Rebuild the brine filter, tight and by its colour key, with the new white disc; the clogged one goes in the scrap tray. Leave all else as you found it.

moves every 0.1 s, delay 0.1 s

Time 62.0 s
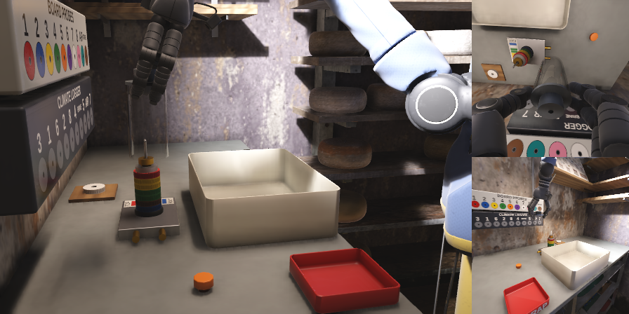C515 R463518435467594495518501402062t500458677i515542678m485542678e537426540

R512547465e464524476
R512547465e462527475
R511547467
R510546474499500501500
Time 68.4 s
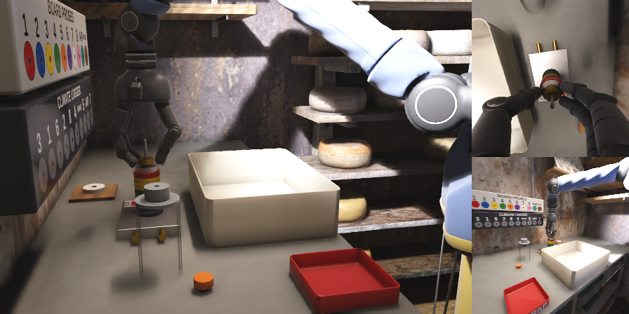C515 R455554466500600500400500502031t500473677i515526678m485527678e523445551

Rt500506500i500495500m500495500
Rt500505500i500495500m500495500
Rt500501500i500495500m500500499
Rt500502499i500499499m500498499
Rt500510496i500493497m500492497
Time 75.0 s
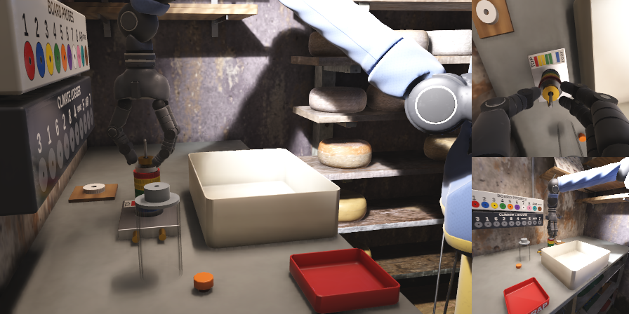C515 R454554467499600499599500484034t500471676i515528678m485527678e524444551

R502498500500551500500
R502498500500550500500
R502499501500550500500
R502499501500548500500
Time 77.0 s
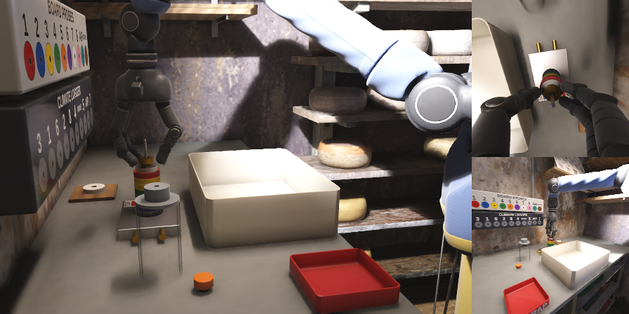C515 R455554467500600500400500502034t500471676i515528678m485527678e519452554

R501498500500498500500t500505500i500495500m500495500e505490493
R501497500500495500500e505489493
R501498500500493500500t500505500i500495500m500495500e504490494
R501499501500488500500t500505500i500495500m500495500
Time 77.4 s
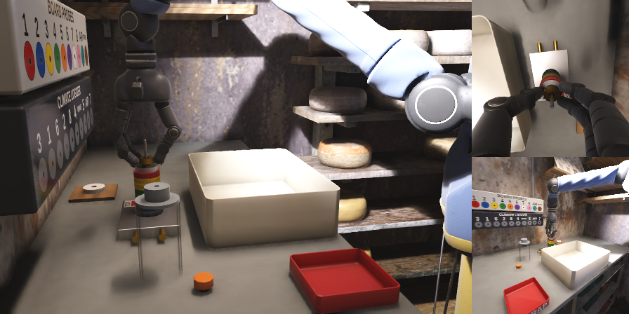C515 R454554466500600500400500497026t500475676i515524678m485523678e522448552

R502499501500481500500t500501500i500495500m500499500
R502498501499468500500t500499500i500495500e504493495
R501498501499457500500t500503499i500498499m500497499
R501498501500453500500t500509497i500496498m500493498
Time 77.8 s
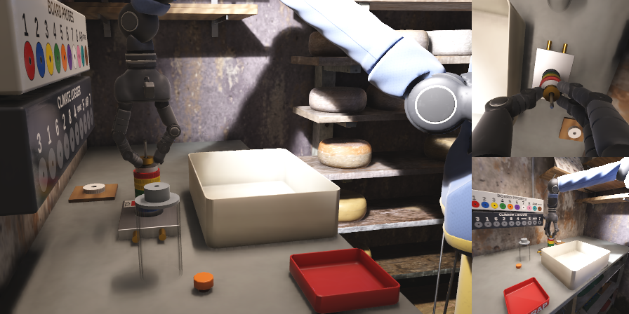C515 R454554467500600500408500462023t500476677i515521679m485523678e524444550

R501498501500454500500t500513496i500493497m500490497e502494493
R501498500500455500500t500513496i500492497m500490497
R501498500500453500500
R501498500500450500500
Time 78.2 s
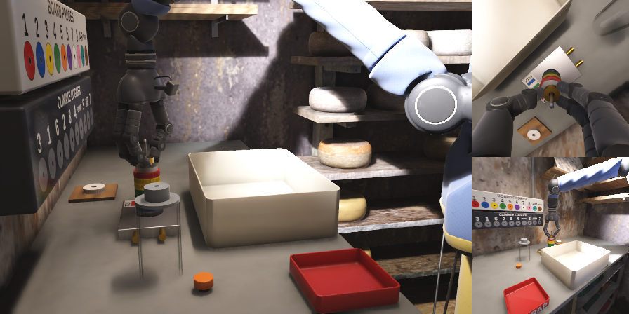C515 R454554467500600500452500412020t500478677i515520678m485521678e527439548

R501498500500449500500
R501498500500449500500
R501498500500448500500e508485485
R501498499500448500500
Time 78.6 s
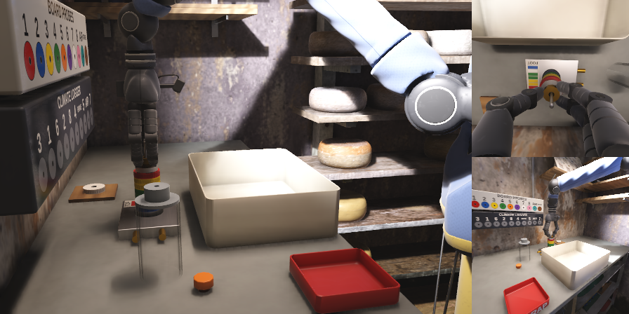C515 R454554467500600500524500403020t500478677i515520678m485521678e531433543

R501498499500448500500
R501498499500447500500e509486482
R501498499500447500500
R502498499500446500500
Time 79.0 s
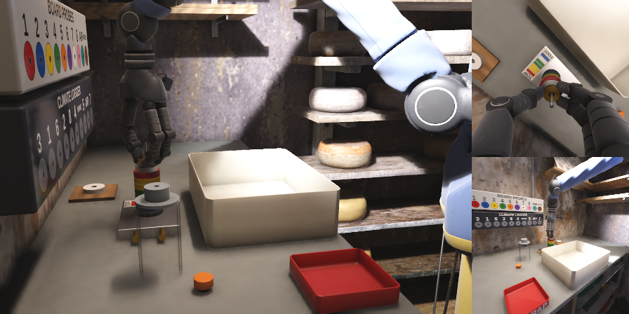C515 R454554467500600500585501447020t500478677i515520678m485521678e536426536

R502498499500446499500e508487479
R502498499500446499500
R502498499500447500500
R502498499499449500500e504494486
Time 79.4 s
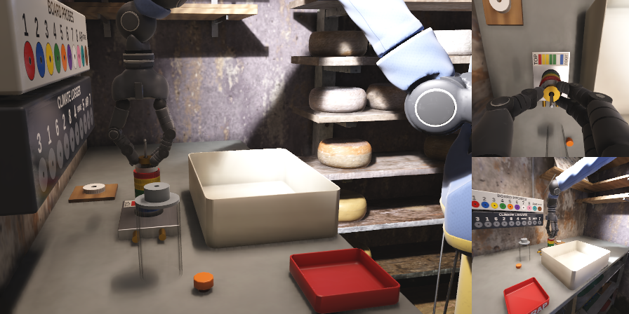C515 R453554466500600501597500522020t500478677i515520678m485521678e541419527

R502498499499450500500e500499494
R502499500500451500500e496503499
R503499500500451500500e495504500
R503498500500451500500e495503500
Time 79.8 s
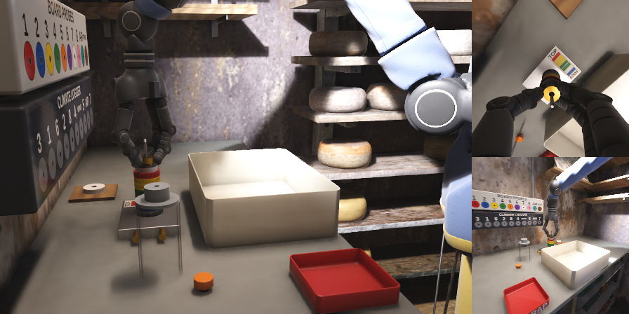C515 R454554466500600500558500582020t500478677i515520678m485521678e543417523

R503498500500451500500e495503500
R502499500500451500500e495503500
R502499500500451500500e495504499
R502499500500451500500e495504499
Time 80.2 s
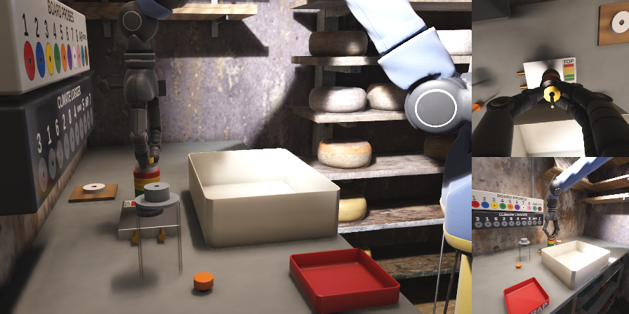C515 R454554466500600500490500599020t500478677i515520678m485521678e543417524

R502499500500450500500e495503500
R502499501500452500500e495503500
R502499501500467500500e495503500
R501499500500486500500
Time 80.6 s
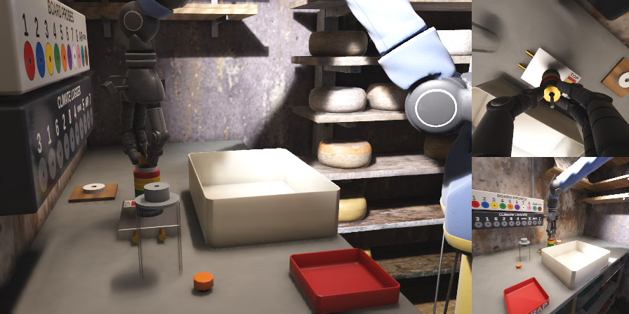C515 R455554466500600500429500570020t500478677i515520678m485521678e543416524

R501499500
hold
Rt500510496i500493498m500492497
R501499500500502500500t500504499i500497499m500496499e493506504
R501499500500504500500t500499500i500501500m500501500e490509509
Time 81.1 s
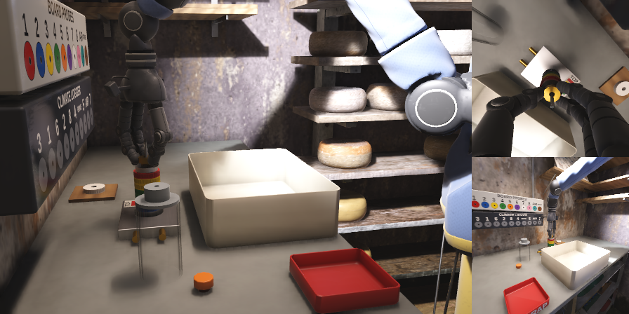C515 R455554466500600500425500566020t500478677i515520678m485521678e543416524

R501499500500509500500t500498500i500502500m500502500e487514516
R501499500500516500500t500497500i500503500m500503500e482519522
R501499500500527500500t500496500i500504500m500504500e478525528
R501498500500537500500t500495500i500505500m500504500
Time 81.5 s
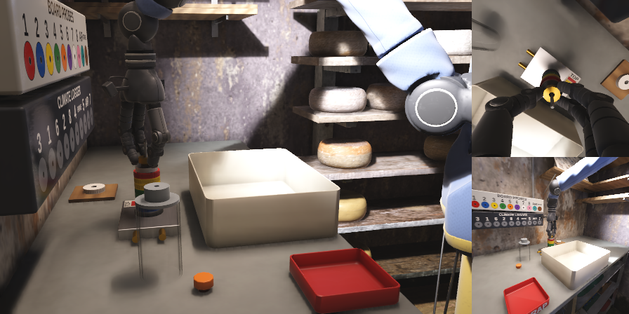C515 R454554466500600500434500575024t500476677i515522678m485524678e539421530

R502498500500543500500
R502498500501547500500
R502498500501550500500
R501499500500552501500
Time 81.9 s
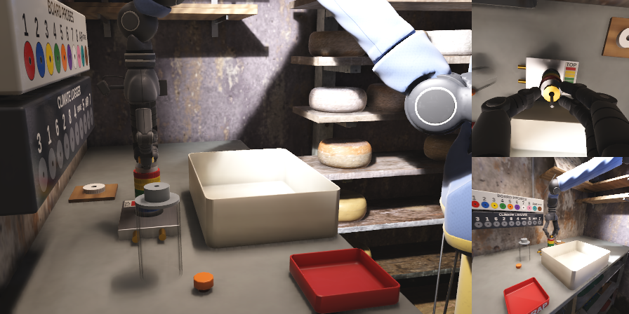C515 R454554466501600500488500599033t500471677i515527678m485527678e534429539

R500499501500552501500
R500498501500552500500
R501498500500551500500
R501498500500549500500
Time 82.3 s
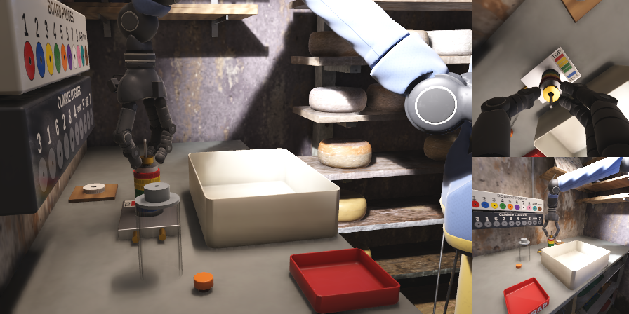C515 R454554466500600500560500580034t500471677i515527678m485527678e529436545

R501499501500546500500e491511503
R501498501500545500500
R502498501501547500500
R502499501501550500500
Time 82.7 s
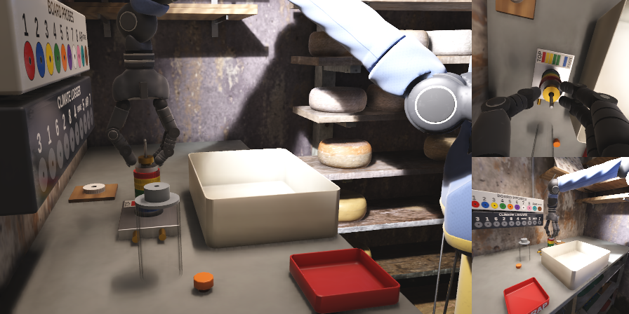C515 R454554466500600499597500523034t500471677i515527678m485527678e526441549

R502499501500551500500
R502499501500551501500
R502498501500551500500
R502498501500550500500
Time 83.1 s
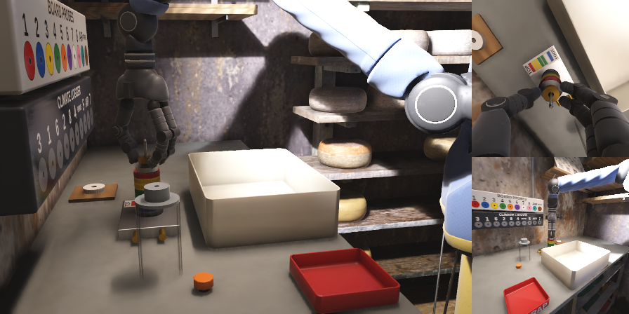C515 R454554467500600500588500452034t500471677i515527678m485527678e522448553

R502498500500549500500
R502498500501548500500e494508500
R502499500500546500500e501495495
R502498500500546500500
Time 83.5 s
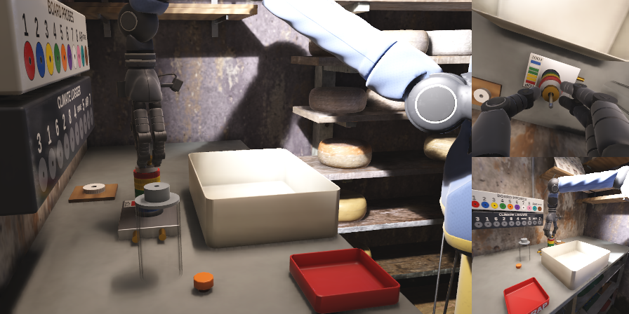C515 R454554467500600500534500406034t500471677i515527678m485527678e519453555

R503497501500548501500
R502499501500549501500e496507501
R502499501500547500500e498502499
R502498500500546500500e502493495
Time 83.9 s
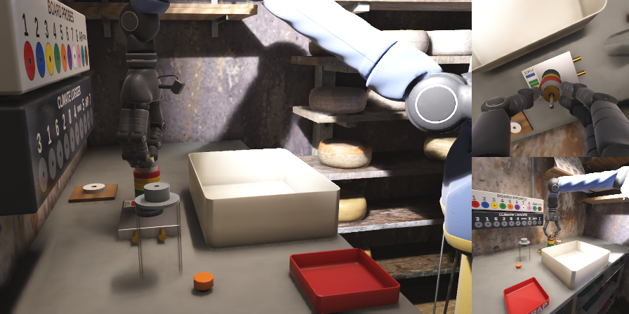C515 R454554467500600500466500406034t500471677i515527678m485527678e519453555

R502498499500547500500e500497497
R502498499500548501500
R502499500500548501500
R501499500499547500500e498504500
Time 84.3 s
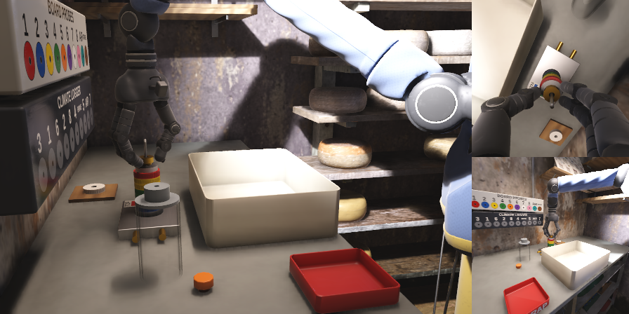C515 R455554467500600501414500449034t500471677i515527678m485527678e519452554

R501498500499540500500e503494496
R502496500500523500500
hold
R501499500500501500500
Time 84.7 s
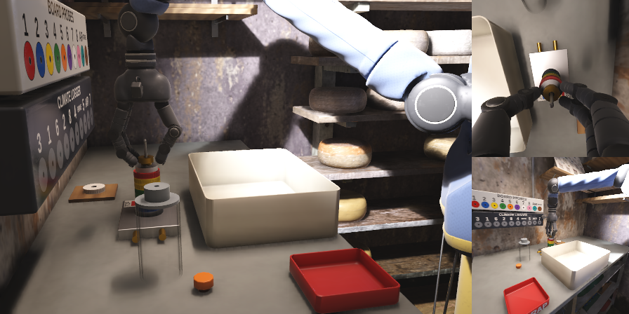C515 R455553467501600500400501501034t500471677i515527678m485527678e520451554

hold
hold
R502498500500499501500t500505500i500496500m500494500e501497498
R503498500500497501500e504492495
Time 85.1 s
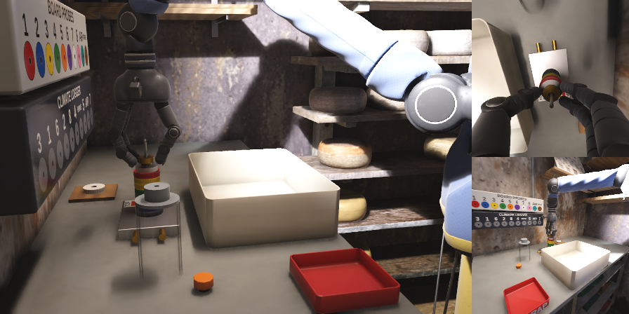C515 R454554467501600500400501502034t500471677i515527678m485527678e520451554

R503498500500495500500t500505500i500496500e505489494
R502498500500493500500t500505500i500496500m500494500e505490494
R501498501500488500500t500505500i500496500m500499499
R501499501500482500500t500501500i500496500
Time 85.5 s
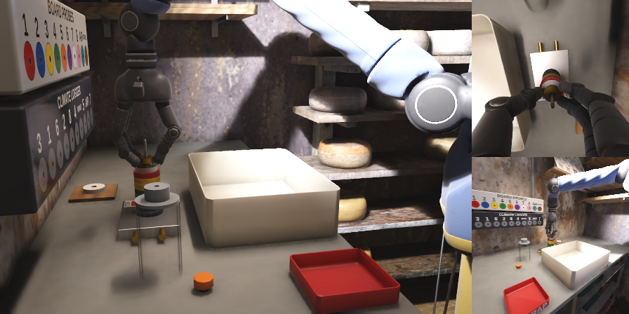C515 R455554467500600500400500496024t500477677i515523678m485523679e522446552

R501499501500469500500t500502499i500499500m500497499e504492494
R501498500500456500500t500506498i500497499m500493499
R502498501500452500500t500511496i500495498m500490498
R501498501499454500500t500514495i500492497m500489497e502495496
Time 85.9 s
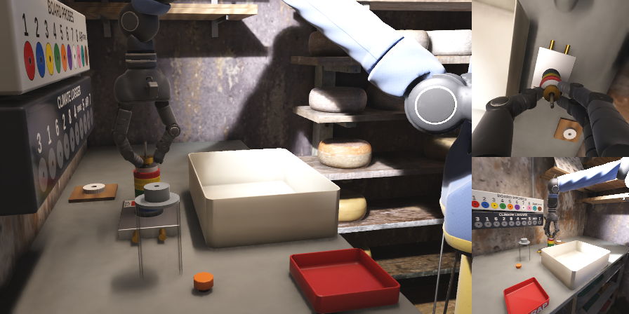C515 R454554467500600501411500454022t500477677i515522678m485522678e525442549

R501498500499455500500t500513495
R501498500500453500500
R501498500500450500500
R501498500500449500500
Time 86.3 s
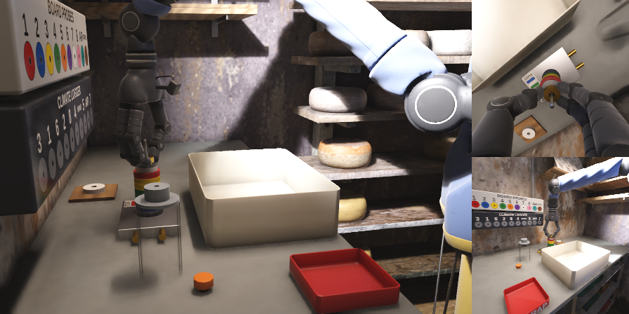C515 R454554467500600500460500409020t500478677i515520677m485521678e528438547

R501497500500449500500
R501497499500448500500e508485483
R501498499500448500500
R502498499500448500500
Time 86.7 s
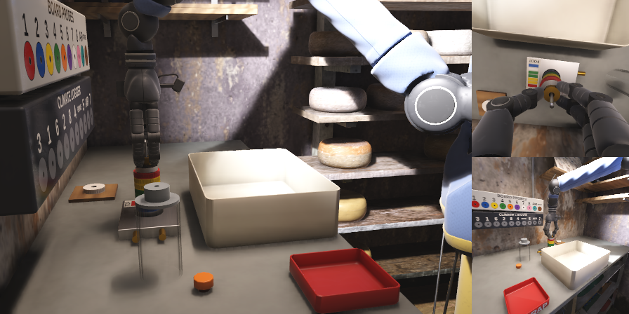C515 R454554467500600500533500406020t500478677i515520677m485521678e532431542

R502497499500447500500
R502498499500447500500e509485478
R502498499500447500500
R502497499500446500500
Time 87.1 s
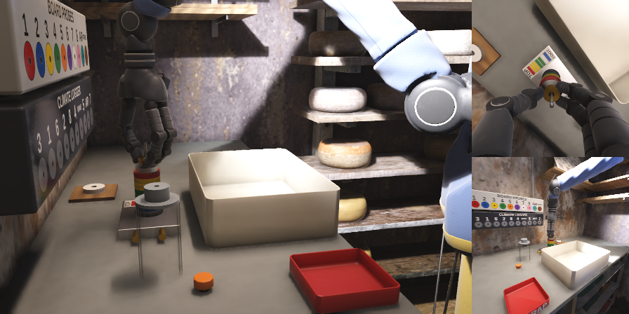C515 R454554467500600500589500455020t500478677i515520677m485521678e537424534

R502498499500446500500
R503498499500447500500
R503497499500448500500e504492483
R503497499500450500500e500498492
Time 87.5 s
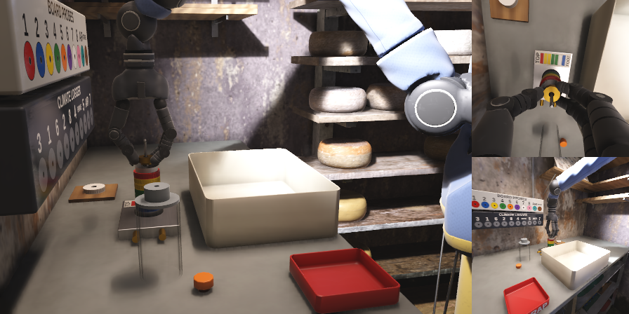C515 R454554466500600500595500531020t500478677i515520677m485520678e542418526

R503498499500451500500e497502498
R503498500500451500500e496503500
R503497500500451500500e495503500
R503497500500451500500e495503500
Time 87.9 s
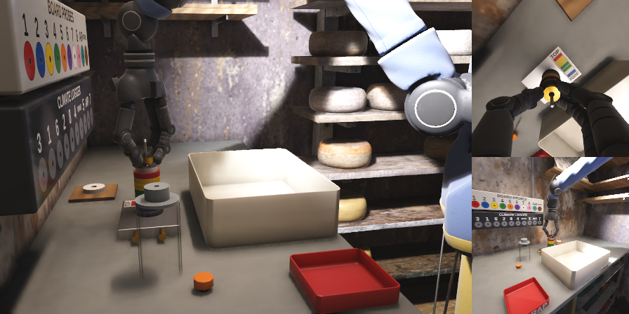C515 R454554466500600500550500586020t500478677i515520677m485520678e543417524

R503498500500451500500e495503500
R503498500500450500500e495503499
R503497500500451500500e495503499
R503497501500451500500e495504500
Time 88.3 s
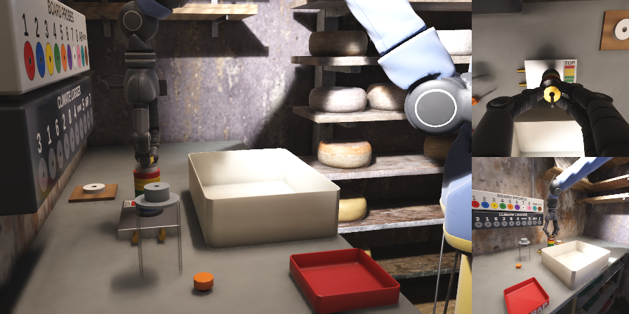C515 R454554466500600500481500598019t500479676i515520678m485521678e543416524

R502498501500452500500e495504500
R502498501500467500500
R502497500500486500500e495503499
hold
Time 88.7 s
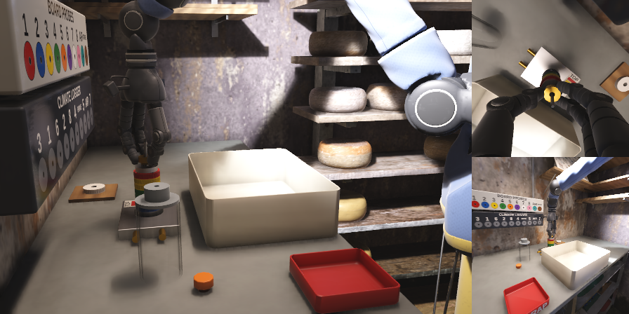C515 R455553466500600500427500568019t500479676i515521678m485521678e544416524

R501498500
Rt500510496i500494498m500491497
R501498500500502500500t500504499i500497499m500496499e493506503
R501498500500504500500t500499500i500501500m500501500e491509508
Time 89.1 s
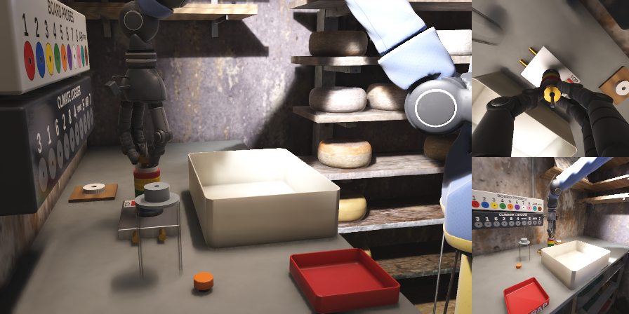C515 R455553466500600500425500566019t500479676i515521678m485521679e543417524

R501498500500509500500t500498500i500502500m500502500e487513515
R501498500500515500500t500497500i500503500m500503500e482519522
R501498501500526500500t500496500i500504500m500504500e478525527
R501499500500537500500t500495500i500506500m500505500
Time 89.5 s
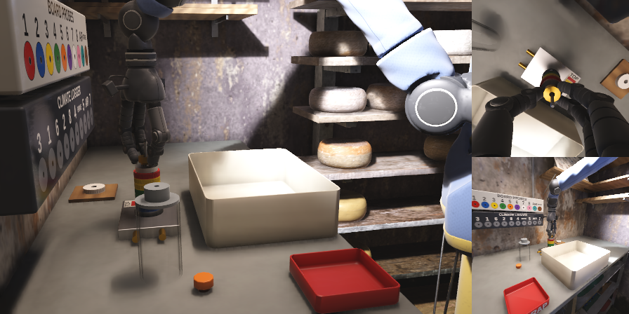C515 R454553466500600500434500575024t500476677i515523678m485524679e539421531

R501499500500543500500
R502498499500547500500i500502500m500502499
R501498500500550500500t500499500m500500499
R501498500500552500500
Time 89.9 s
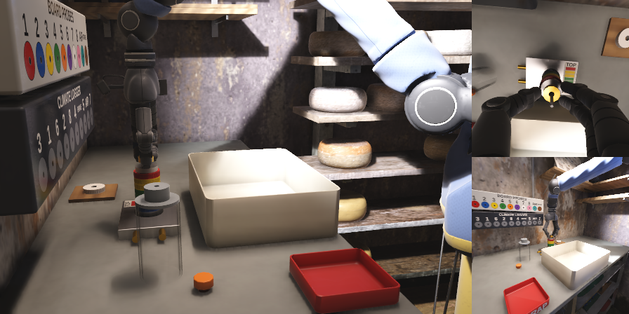C515 R454553466500600500488500599034t500472677i515528678m485528679e534429539

R501499501501552500500
R501499500501552500500
R500499500500551501500
R501498501500549501500
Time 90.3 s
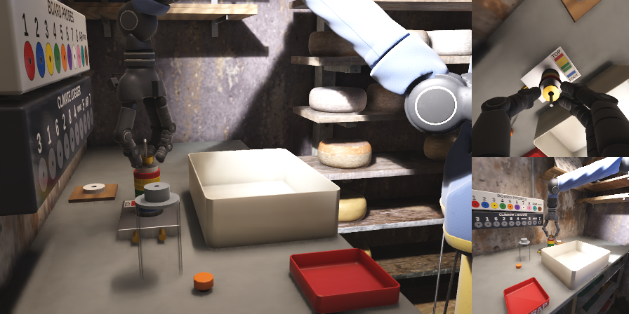C515 R454553466500600500560500580034t500471677i515528678m485527678e529436545

R501498501500546500500e492511504
R501498501500545500500
R502498501500547500500
R502499501500550500500
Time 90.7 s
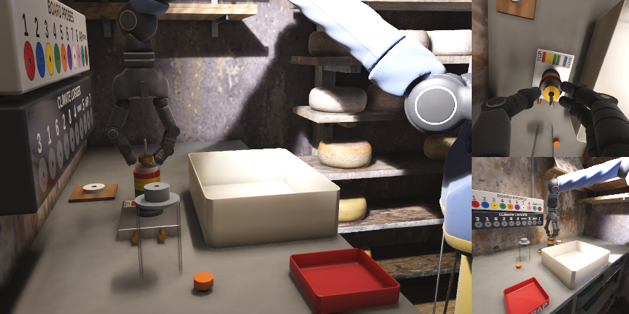C515 R454553466500600500597500523034t500471677i515528678m485527678e526441549

R502499501500551500500
R501499501501551500500
R502498500501551500500
R502498501500551500500
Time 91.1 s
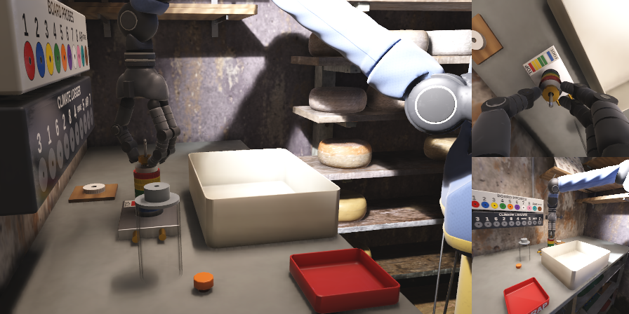C515 R454553467500600500588500452034t500471677i515528678m485527678e522448553

R502498501500549501500
R502498501500547500500e498501499
R503498500500546500500e502493495
R503498500500546500500
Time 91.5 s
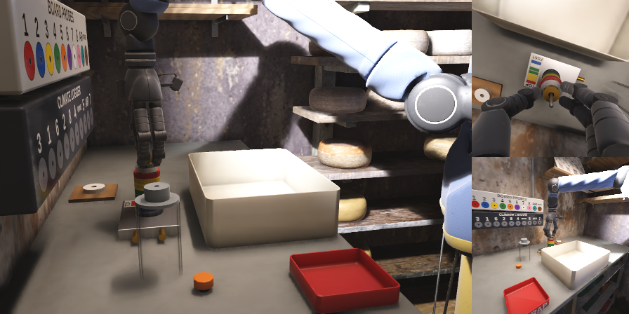C515 R454553467500600500534500406034t500471677i515528678m485527678e520452555

R502499500500545500500
R501499501500545500500e496506500
R502498500500545501500
R503497499500545501500e502495497
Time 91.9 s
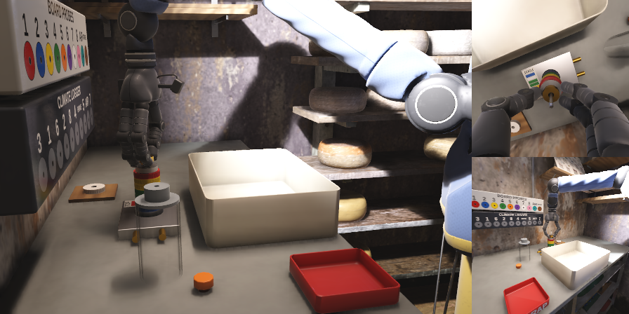C515 R454554467500600500468500405034t500471677i515528678m485527678e519453555

R503498499500547500500e501495496
R502498500500548500500
R501499500500548500500
R501499500500547501500e499501499
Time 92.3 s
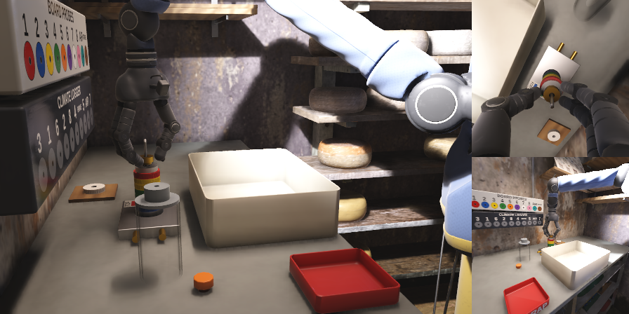C515 R455553467500600500415500447034t500471677i515528678m485527678e519452554

R502499500500543501500e503494497
R503497500500527501500
hold
hold
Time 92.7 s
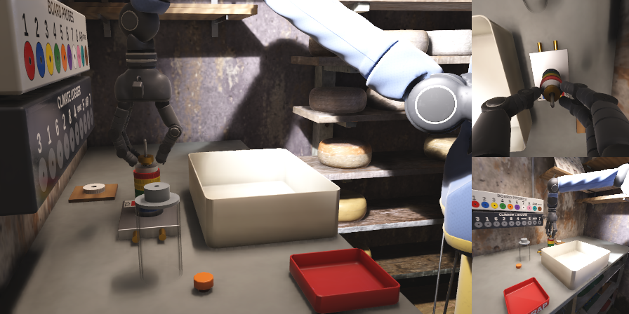C515 R455553466500600501400500501034t500471677i515528678m485527678e520451554

R501498500
Rt500505500i500497500m500496500
R502497500500499500500i500496500e501497497
R502498500500498500500t500505500i500496500m500495500e503492495
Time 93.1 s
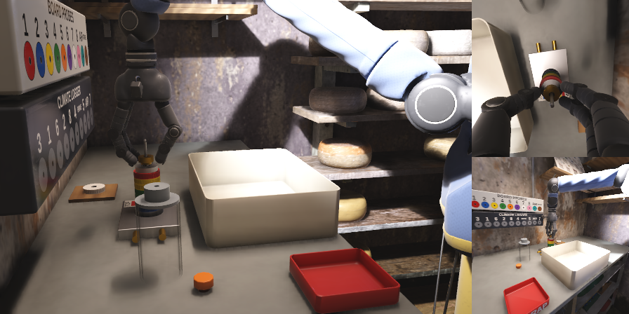C515 R455553466500600500400500502032t500472677i515527678m485527678e520451554

R501498500500496500500t500505500i500496500m500495500e505489493
R501499501500493500500t500505500i500496500m500495500e505490494
R501498501500488500500t500501500i500496500m500501500
R501498501500482500500i500496501
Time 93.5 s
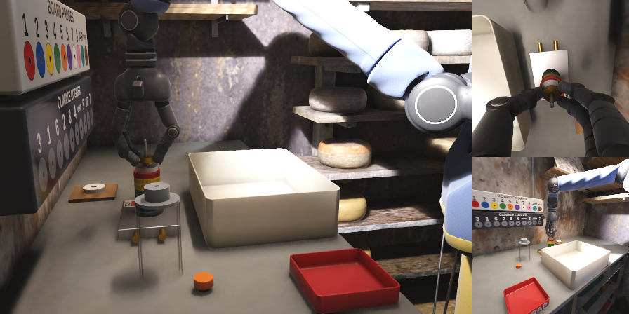C515 R455553466500600501400500496023t500477677i515522678m485523678e522446552

R501499501500468500500t500503499i500501500m500498499e504493495
R501499501500456500500t500508498i500498499m500494499
R501498501500452500500t500512496i500495497m500491498
R501498501499454500500t500515495i500491497m500490497
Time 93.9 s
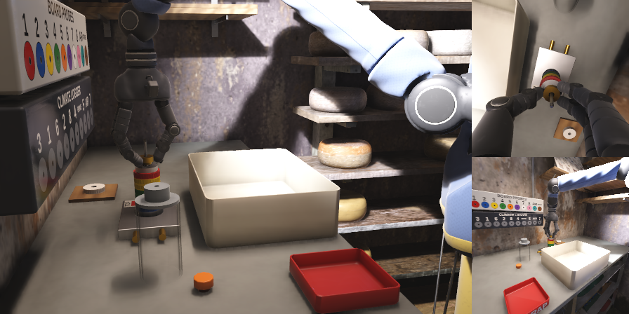C515 R455553467500600501411500454023t500477677i515522678m485523678e525442549

R501498500499456500500t500514495m500490497e502495496
R500498500500453500500
R500498500500450500500
R500497499500449500500i500493498
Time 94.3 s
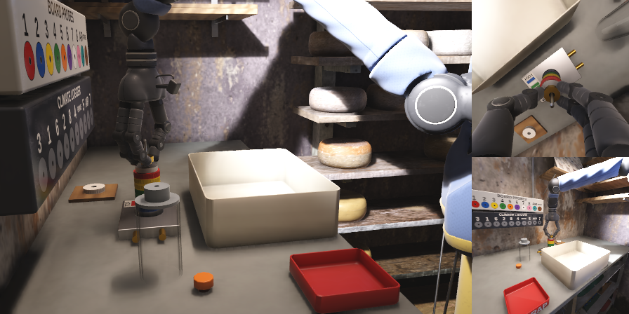C515 R454553467500600500460500409020t500478677i515520677m485522678e528438547

R500498499500449500500
R501498499500449500500e509484484
R501498499500448500500
R501498498500448500500
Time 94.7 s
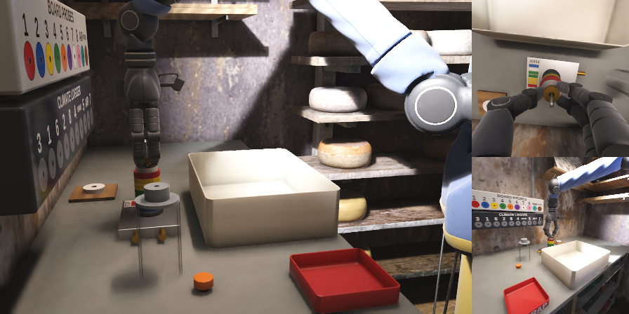C515 R454553467500600500533500405020t500478677i515520678m485522678e532431542

R501498499500447500500
R501498499500446500500e509486481
R502498498500446500500
R502498498500446500500
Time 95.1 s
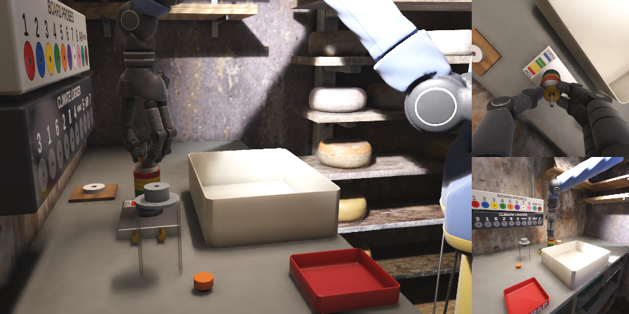C515 R453553467500600500589500455020t500478677i515520678m485522678e537424534

R502498498499446500500e509487478
R503498499499447500500
R503497499500449500500e504493485
R503498499500450500500e498500494
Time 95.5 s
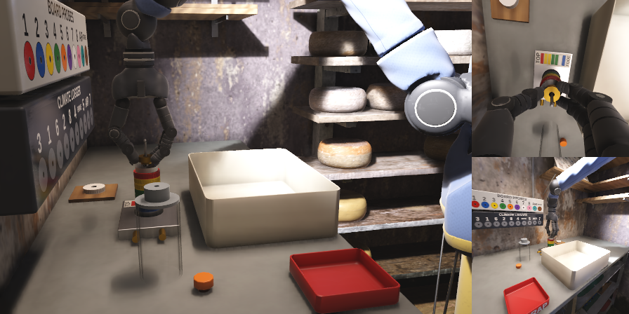C515 R453553466500600500595500531020t500478677i515520678m485521678e542417525

R503498499500450500500e496503499
R503497499500451500500e495503500
R503498500500451500500e495503500
R503498500500451500500e495503500
